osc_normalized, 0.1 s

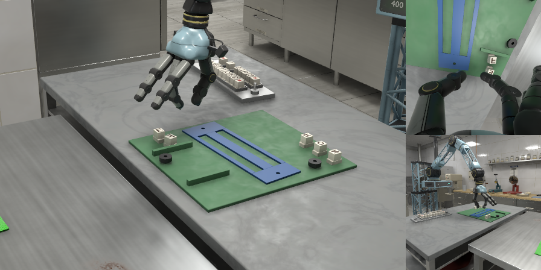R 794 -265 109, 11 -1 -99, 99 -9 11, 30, tips 0 -27 176, 30 124 157, 0 26 178, -30 125 156. Camera 1883 733 702, -68 -60 -42, -66 75 2

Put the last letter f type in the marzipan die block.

[0.130, 0.027, -0.018, 0.004, -0.002, 0.016, 0.61, 0.000, 0.000, 0.000, 0.000, 0.000, 0.000, 0.000, 0.000, 0.000, 0.000, 0.000, 0.000]
